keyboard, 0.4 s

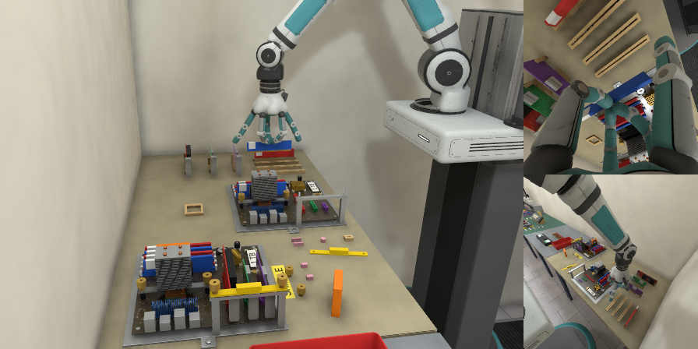R 28 420 1284, 1 100 -3, 16 -3 -99, 5, tips 0 -10 133, 94 -30 144, 6 9 134, -7 9 133, -97 -31 142. Base. Camera 1332, 0 38 93, 100 -1 0

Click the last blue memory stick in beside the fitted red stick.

> a21 f16 s91 k1 x5 index -3 1 1
